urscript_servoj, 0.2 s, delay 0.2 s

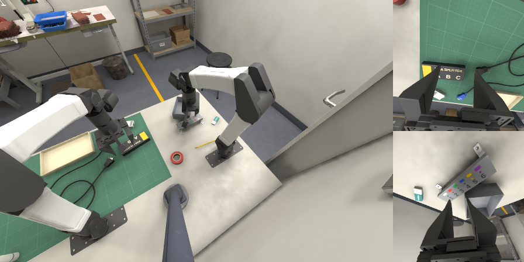R joints 16 -10 121 57 105 47, 298 -246 83, 25 -19 -95, 54 84 -3, 34. L joints 37 13 93 77 90 42, 268 102 111, -5 3 -100, -7 100 3, 75. Camera -100 -36 632, 46 -28 -84, -52 -86 0
servoj([0.2718, -0.1717, 2.1195, 0.9973, 1.8255, 0.8146]) # right
rq_move(140) # right
servoj([0.6545, 0.2291, 1.6180, 1.3498, 1.5660, 0.7269]) # left
rq_move(0) # left

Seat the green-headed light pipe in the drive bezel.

servoj([0.1318, 0.0159, 1.8119, 1.2961, 1.5817, 0.7004]) # right
rq_move(2) # right
